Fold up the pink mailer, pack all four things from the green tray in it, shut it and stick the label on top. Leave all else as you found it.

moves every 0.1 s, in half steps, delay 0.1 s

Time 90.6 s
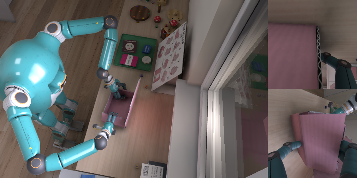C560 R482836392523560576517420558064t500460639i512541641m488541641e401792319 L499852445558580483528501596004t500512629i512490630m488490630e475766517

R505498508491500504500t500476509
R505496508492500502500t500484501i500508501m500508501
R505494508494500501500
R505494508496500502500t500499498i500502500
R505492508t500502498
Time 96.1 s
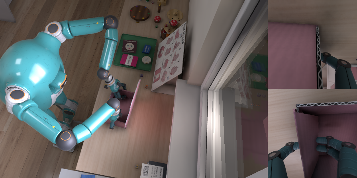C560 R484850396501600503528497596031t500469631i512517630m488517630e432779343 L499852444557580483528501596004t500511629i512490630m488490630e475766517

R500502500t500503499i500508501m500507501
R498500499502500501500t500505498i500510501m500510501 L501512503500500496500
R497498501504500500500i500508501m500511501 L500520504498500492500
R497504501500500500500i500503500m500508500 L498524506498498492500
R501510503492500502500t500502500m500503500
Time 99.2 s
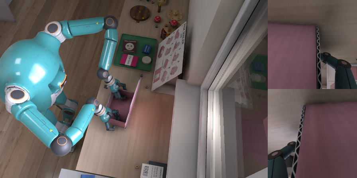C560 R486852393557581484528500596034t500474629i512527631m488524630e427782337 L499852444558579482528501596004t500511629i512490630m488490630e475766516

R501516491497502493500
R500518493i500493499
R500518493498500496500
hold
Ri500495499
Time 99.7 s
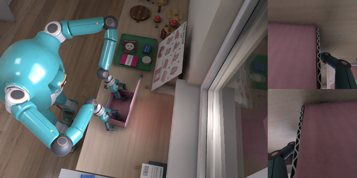C560 R486852393560578483528500596033t500474630i512524631m488525631e427783337 L499852444558579482528501596004t500511629i512490630m488490630e475766516

hold
Ri500496499
hold
hold
Ri500497499
hold
hold
Ri500497499
Ri500498499
hold
hold
hold
hold
hold
hold
hold
hold
Ri500498500
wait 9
Ri500498500
hold
hold
Ri500499499
hold
hold
Ri500498500
hold
hold
R500514493t500502500i500499500m500498500
R500510493t500505500i500500501m500495500
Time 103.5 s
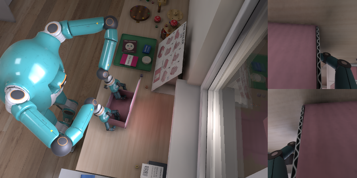C560 R486852393560578482529500596034t500474629i512525630m488525631e427783337 L499852444558579482528501596004t500511628i512490630m488490630e475766516

R500506493i500500501
R502504494i500499500m500495500
R502504494t500502500m500500499
Rt500502500i500499499m500500499
Rt500502500
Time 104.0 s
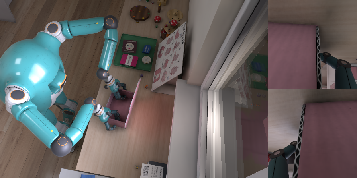C560 R486852393561578482528500596028t500479630i512527631m488522631e427783337 L499852444558579482528501596004t500511628i512490630m488490630e475766517

Rt500502500
Rt500502500i500499500
R500508496t500502500
R500512496
R502514494t500501500
R500516493t500501500
R500518493t500496500
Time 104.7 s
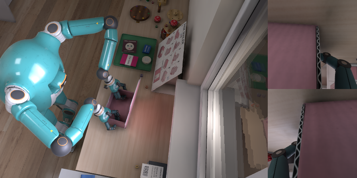C560 R486852392561577482529500596025t500483630i512527631m488523630e427783337 L499852444558579482528501596004t500511628i512490630m488490630e475766516

Rt500500498i500496498m500497499
R499520494t500505496i500492497m500493498
Rt500511494i500488496m500489496
R500518493t500510495i500489496m500490496
Rt500509495i500490496m500490495
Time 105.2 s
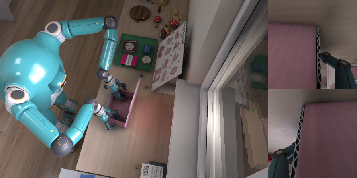C560 R486852393560578482529500596018t500485627i512522629m488519630e427784337 L499852444558579482528501596004t500511628i512490630m488490630e475766516

Rt500509496m500491496
Rt500510496m500491496
Rt500510495i500491497m500490496
Rt500510495
Rt500510495
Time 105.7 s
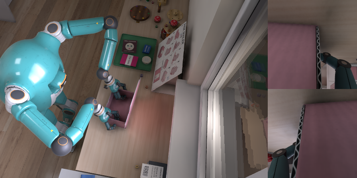C560 R486852392559578481529501596016t500486627i512520630m488517630e427784337 L499852444558579482528501596004t500511628i512490630m488490630e475766516

Rt500511494i500491496m500490495
hold
R502514494500498496500
R500512496501498498500
R500508496503498499500
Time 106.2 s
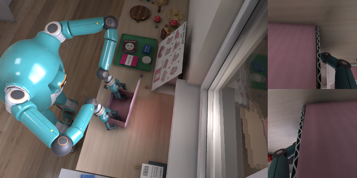C560 R486852392559579481529501596015t500487627i512519630m488517630e427783337 L499852444558579482528501596004t500511628i512490630m488490630e475766516

R500504496503498502500
R502502497504498505500
R501500498504498509500i500490496m500489495
R501496498504498509500
R503494499504500509500t500508496i500492496m500490496 L500524507
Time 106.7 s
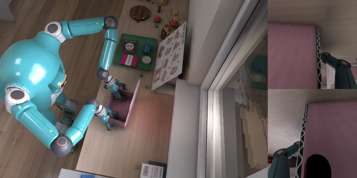C560 R486852392554583483529501596012t500488627i512518630m488517630e427782337 L499852444558579482528501596004t500511628i512490630m488490630e475766517

R503496499503500507500t500506497i500495497m500492497
Rt500507497i500494497m500491497
Rt500509495i500492496m500490495
Rt500510494i500491495m500489494
hold
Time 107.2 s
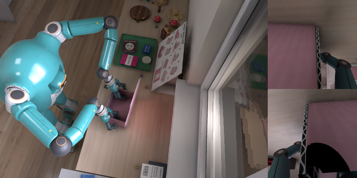C560 R486851392551585485528500596011t500489627i512518630m488517630e426781336 L499852444558579482528501596004t500511628i512490630m488490630e475766517

Rt500510494i500490495m500488494
hold
R501504498499500497500
R501506498497500489500
R500508500495502485500e502508501
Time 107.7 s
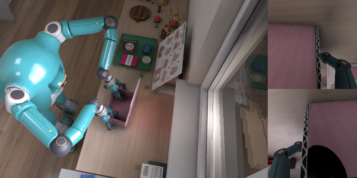C560 R486852392553583484528500596010t500489627i512517630m488516630e426781336 L499852444558579482528501596004t500511628i512490630m488490630e475766517

R502508501495502485500
R503508499497500489500t500507497i500494498m500491496
R502510501500500493500t500506497
R502512501499500494500t500508496m500491496
R502514501t500509495i500493497m500490495
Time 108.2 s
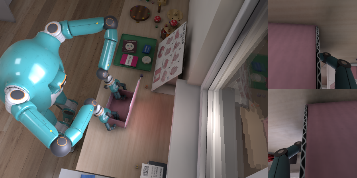C560 R486852392560578482529500596009t500489627i512516629m488515630e426783336 L499852444559579482528501596004t500511628i512490630m488490630e475766517

R502516501t500510494i500492496m500489494
hold
R502516501t500511494m500489494
Rm500489494
hold
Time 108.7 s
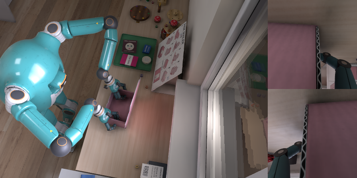C560 R486852392560578482529500596008t500490627i512515629m488514630e426783337 L499852444558579483528501596004t500511628i512490630m488490630e475766517

hold
R500512500
R500510500
R501508498
R501506498
hold
R501506498
hold
R501510498
R501512498
